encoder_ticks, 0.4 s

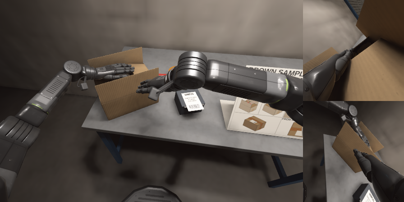R joints 85 28 -81 114 62 -71 42, 430 18 193, -2 -3 -100, 70 71 -3, 28, tips 55 104 74, 26 141 101, 5 154 102, -17 142 101, -40 123 85. L joints 52 39 -40 63 109 -56 -67, 615 224 104, 23 -39 -89, -45 77 -45, 29, tips 55 -104 74, 27 -144 97, 4 -151 105, -18 -145 98, -40 -123 85. Torso joints 272. Base. Head 5 47. Camera 100 8 597, 64 6 -77, 9 -100 0
3016,2365,1132,3341,2759,1237,2524,28,55,104,74,26,141,101,5,154,102,-17,142,101,-40,123,85,2643,2495,1589,2769,3294,1406,1283,29,55,-104,74,27,-144,97,4,-151,105,-18,-145,98,-40,-123,85,272,0,0,2048,2106,2582

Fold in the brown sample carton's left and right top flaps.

3016,2360,1132,3328,2761,1240,2516,28,56,104,74,26,143,97,5,154,102,-17,145,96,-40,123,85,2617,2470,1594,2718,3328,1418,1206,29,56,-104,74,27,-144,96,4,-153,101,-18,-144,98,-40,-123,85,273,0,0,2048,2105,2582
